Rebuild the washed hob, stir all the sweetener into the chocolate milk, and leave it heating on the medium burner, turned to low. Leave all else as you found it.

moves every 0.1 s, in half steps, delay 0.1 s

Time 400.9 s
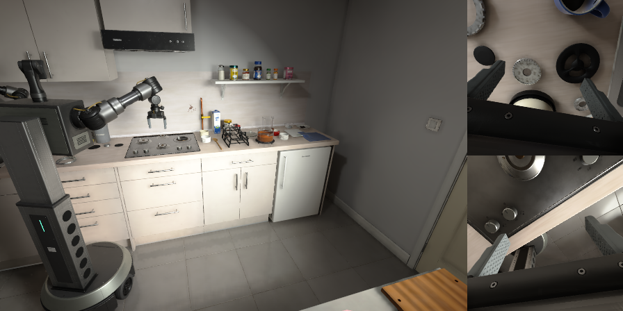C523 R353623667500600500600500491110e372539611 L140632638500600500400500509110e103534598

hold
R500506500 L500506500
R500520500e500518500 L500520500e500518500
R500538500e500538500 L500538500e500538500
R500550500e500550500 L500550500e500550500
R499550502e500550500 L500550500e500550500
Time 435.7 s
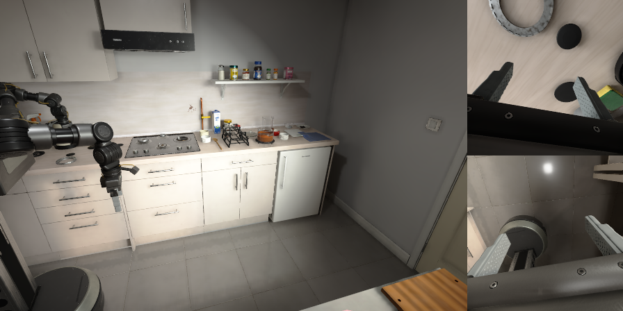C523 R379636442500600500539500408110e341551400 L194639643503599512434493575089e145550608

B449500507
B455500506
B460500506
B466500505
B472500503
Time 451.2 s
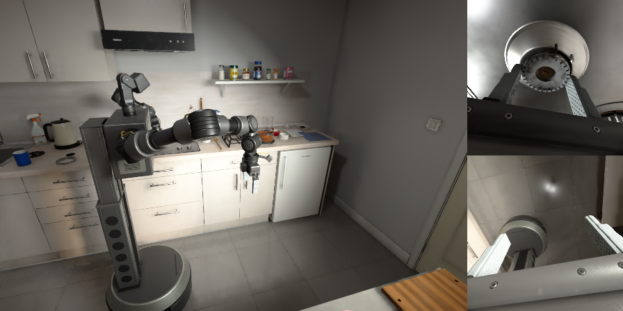C523 R518636478500600500530500404110e473552439 L349669699525597500499500600067e293564667

hold
hold
hold
L500488500
L500466500
L498442499499498502462
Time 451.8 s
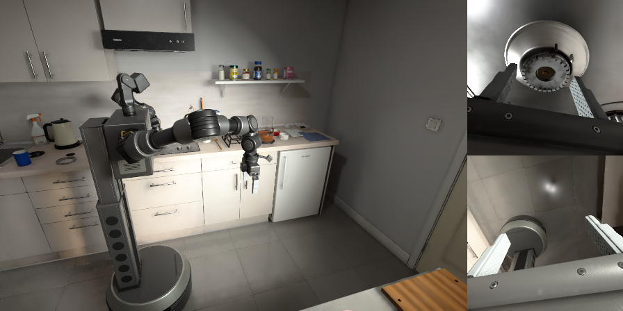C523 R518636478500600500530500404110e473552439 L349669699525597500499500600078e293564666

L494426498499496502500
L474422498498488506500
L440426497495474514500e482454461
L422444496492468517500
L430464497494470515500
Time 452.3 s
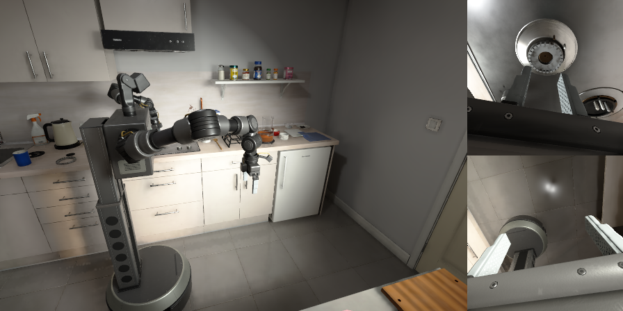C523 R518636478500600500530500404110e473552439 L346654699522598501494500600040e290554660

L451482498496478512500
hold
hold
hold
L500500500
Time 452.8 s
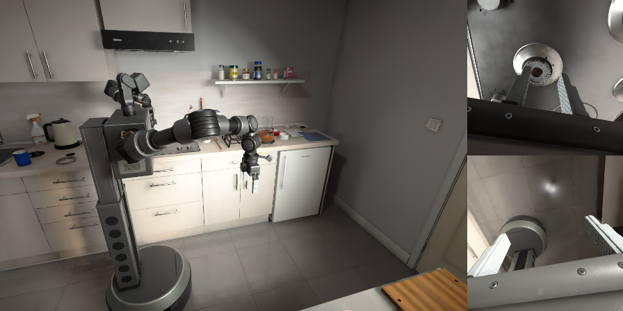C523 R518636478500600500530500404110e473552439 L334647698512599500475503597040e289549656

hold
B498500507
B494500518
R499500502 L497500500 B489500533
L493500500 B485499545
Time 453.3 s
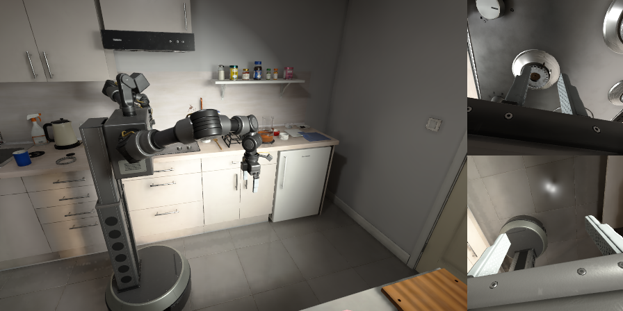C523 R519636483500600500533500405110e474552441 L328647697512599501472503596040e285549654

R495496504 B481499557
R498496503 L494500498 B478499565
B476498571
R500500500 L498500499 B475498577
B474498579
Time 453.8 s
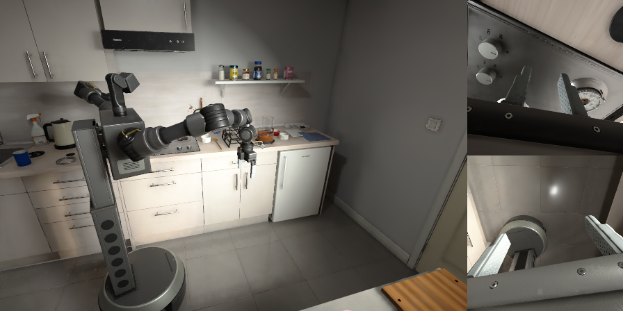C523 R515636517500600500553500415110e480552464 L280647682512599503451503587040e252549633

L498500499 B474498578
B474498577
B476498572
B478498565
L503498500 B482499555
